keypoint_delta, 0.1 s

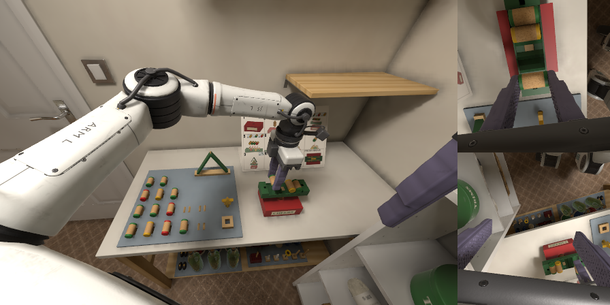R 271 185 71, 0 100 0, -94 0 35, 128. L 156 415 333, -1 100 -1, 8 -1 -100, 43. Base. Head 20 41. Camera 569, 0 66 76, 100 0 0

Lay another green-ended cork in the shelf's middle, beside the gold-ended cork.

R500500500500500500500500500 L534506503501501514503499490 B500500500
